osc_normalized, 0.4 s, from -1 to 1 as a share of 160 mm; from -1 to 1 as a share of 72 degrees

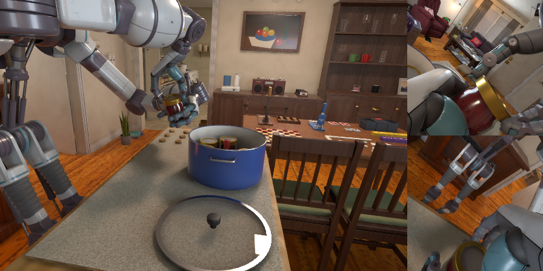R 596 1 294, 21 25 -95, -97 19 -16, 62, tips 21 16 153, 34 100 155, 8 98 154. L 584 -10 217, -67 -66 -33, -71 70 5, 65, tips 21 -14 153, 34 -98 154, 9 -100 154. Base. Camera 838 -847 442, -13 94 -32, 99 15 4

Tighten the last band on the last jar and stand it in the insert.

[-0.009, -0.012, -0.004, -0.109, -0.149, 0.528, 0.20, 0.000, 0.000, 0.000, 0.000, 0.000, 0.000, 0.000, 0.000, 0.000, 0.000, -0.003, -0.001, 0.000, 0.000, 0.000, 0.13, 0.000, -0.027, 0.000, 0.000, 0.035, 0.000, 0.000, 0.037, 0.000, 0.000, 0.000, 0.000]
